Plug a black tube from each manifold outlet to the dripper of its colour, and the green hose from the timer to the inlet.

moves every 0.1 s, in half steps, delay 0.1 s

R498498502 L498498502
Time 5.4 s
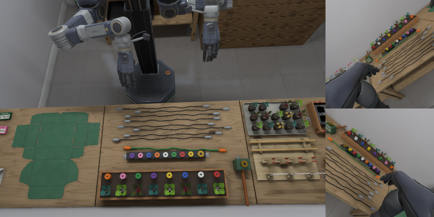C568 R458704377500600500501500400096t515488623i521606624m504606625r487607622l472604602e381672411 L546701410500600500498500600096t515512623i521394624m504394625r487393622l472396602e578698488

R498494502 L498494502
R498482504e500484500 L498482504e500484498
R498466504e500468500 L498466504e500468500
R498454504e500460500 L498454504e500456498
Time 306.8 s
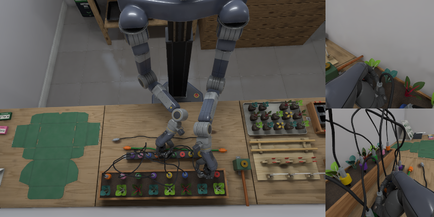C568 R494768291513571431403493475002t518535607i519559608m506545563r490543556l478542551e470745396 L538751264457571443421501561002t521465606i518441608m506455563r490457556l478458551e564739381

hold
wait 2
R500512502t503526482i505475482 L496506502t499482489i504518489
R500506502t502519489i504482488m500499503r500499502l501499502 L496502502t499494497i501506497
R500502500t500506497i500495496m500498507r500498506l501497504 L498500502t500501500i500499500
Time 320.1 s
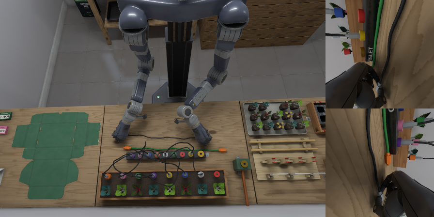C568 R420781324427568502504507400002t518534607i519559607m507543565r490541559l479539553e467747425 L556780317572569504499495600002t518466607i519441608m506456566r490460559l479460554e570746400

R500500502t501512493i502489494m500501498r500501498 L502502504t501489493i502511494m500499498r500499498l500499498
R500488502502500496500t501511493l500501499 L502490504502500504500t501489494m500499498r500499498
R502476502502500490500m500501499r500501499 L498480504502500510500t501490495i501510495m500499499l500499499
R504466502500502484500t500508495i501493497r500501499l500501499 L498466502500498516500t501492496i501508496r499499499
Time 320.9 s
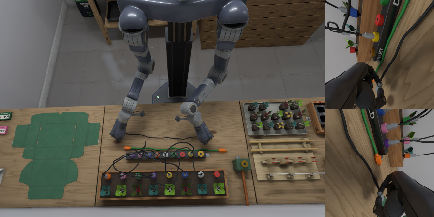C568 R422774324439579504504508400003t518534606i519559608m507545563r490542556l478542551e467747421 L554773317559580505499494600003t518466606i518442608m506455563r490458556l478458551e571746401

R508472500500502470500 L496474502500498528500t501496498i501504498l500500501
R506478502500502476500 L496478502500498524500
R504482502502502482500 L496484502500498520500
R502490502502502490500 L500490500
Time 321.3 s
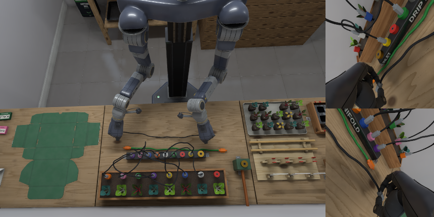C568 R424769324458591505504507400003t518534606i519559608m507545563r490543555l478542551e466748415 L553768317541591506499494600003t518467606i518442608m506455563r490457556l478458551e571746402

R502496502500500496500 L502496500500500504500
hold
hold
R514496500498506494500 L504494502498500508500
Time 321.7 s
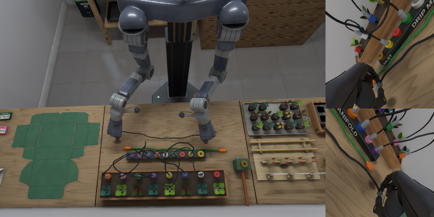C568 R424768324463593505504508400003t518534606i519559608m507545563r490543555l478542551e466748413 L552767317536593506499494600003t518467606i519442608m506455563r490457556l478458551e571746402

R530494500494514486500 L510488502498500516500
R544492501492518480500 L514482500496498522500
R552492501492520476500 L516480500496498526500
R554490499490522474500 L516480500496498528500
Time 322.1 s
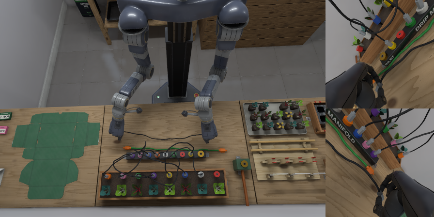C568 R432767324474596505495504400003t518534606i519559608m507545563r490543555l478542551e466748414 L554764317524597504499496600003t518467606i519442608m506455563r490457556l478458551e572747405

R554490499490522474500 L516478498496498528500
R556492501490522474500 L516478498496498528500
R558490501488524474500 L516480498496498528500
R558490499488524474500 L516480498496496528500
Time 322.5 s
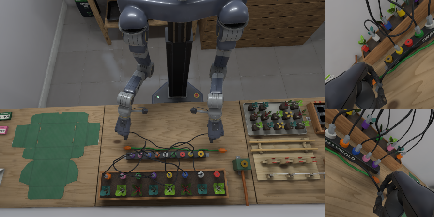C568 R445765323494600500478499403003t518534606i519559608m507545563r490543555l478542551e466748418 L556760316503600501498499600003t518467606i519442608m506455563r490457556l478458551e572747407

R558492501488524474500 L516478496496496528500
R558492501488524476500 L514478496496496526500
R558492501488524476500 L514480496496494526500
R560492501488524476500 L514480496496494526500
